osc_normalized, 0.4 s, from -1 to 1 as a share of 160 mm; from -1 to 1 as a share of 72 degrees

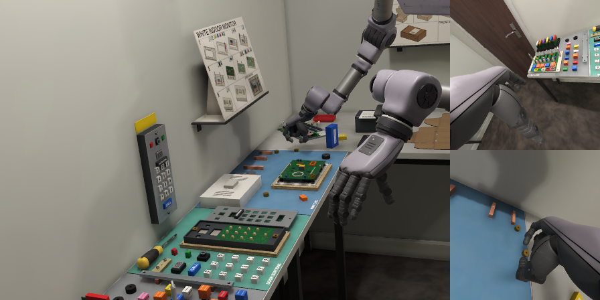R 161 -651 47, 0 1 -100, 37 -93 0, 15, tips 15 25 108, 23 67 109, 5 43 74, -11 40 66, -27 38 59. L 593 425 283, 0 0 -100, -100 0 0, 96, tips 15 12 123, 26 -105 124, 5 -106 125, -16 -106 122, -40 -102 103. Base. Camera 1113 1197 706, -31 -90 -30, -93 36 -11

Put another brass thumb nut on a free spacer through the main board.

[-0.067, -0.188, -0.157, -0.001, -0.001, -0.089, 0.70, 0.000, 0.000, 0.000, 0.000, 0.000, 0.000, 0.000, 0.000, 0.000, 0.000, 0.000, 0.000, 0.000, 0.000, 0.000, 0.000, 0.000, 0.000, 0.000, 0.000, 0.000, -1.00, 0.000, 0.000, 0.000, 0.000, 0.000, 0.000, 0.000, 0.000, 0.000, 0.000, 0.000, 0.000, 0.000, 0.000, 0.000, 0.000, 0.000, 0.000]
